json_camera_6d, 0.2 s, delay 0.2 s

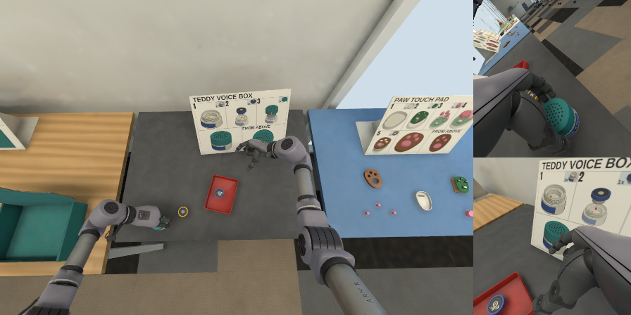R 30 7 841, -54 61 58, -41 -79 45, 53, tips 15 0 124, 25 93 126, 5 43 74, -11 40 66, -27 38 59. L -333 276 848, 0 36 93, -100 -5 2, 72, tips 15 -3 125, 24 -90 126, 5 -90 126, -11 -41 61, -27 -39 54. Base. Camera 933, 0 -36 -93
{"right": {"position": [0.030, 0.007, 0.841], "rotation": [-0.732, -0.008, -0.681, -0.411, -0.792, 0.452], "gripper": 0.053, "thumb": [0.015, 0.000, 0.124], "index": [0.025, 0.093, 0.126], "middle": [0.005, 0.043, 0.074], "ring": [-0.011, 0.040, 0.066], "little": [-0.027, 0.038, 0.059]}, "left": {"position": [-0.333, 0.276, 0.848], "rotation": [-0.053, 0.930, -0.363, -0.999, -0.049, 0.020], "gripper": 0.072, "thumb": [0.015, -0.003, 0.125], "index": [0.024, -0.090, 0.126], "middle": [0.005, -0.090, 0.126], "ring": [-0.011, -0.041, 0.061], "little": [-0.027, -0.039, 0.054]}, "base": [0.000, 0.000, 0.000]}

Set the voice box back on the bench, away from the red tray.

{"right": {"position": [0.043, 0.009, 0.830], "rotation": [-0.732, -0.008, -0.681, -0.411, -0.792, 0.452], "gripper": 0.064, "thumb": [0.015, -0.008, 0.124], "index": [0.026, 0.100, 0.126], "middle": [0.005, 0.044, 0.073], "ring": [-0.011, 0.040, 0.066], "little": [-0.027, 0.038, 0.059]}, "left": {"position": [-0.337, 0.260, 0.802], "rotation": [-0.053, 0.930, -0.363, -0.999, -0.049, 0.020], "gripper": 0.085, "thumb": [0.015, 0.005, 0.125], "index": [0.026, -0.098, 0.126], "middle": [0.005, -0.098, 0.126], "ring": [-0.011, -0.041, 0.065], "little": [-0.027, -0.038, 0.060]}, "base": [0.000, 0.000, 0.000]}
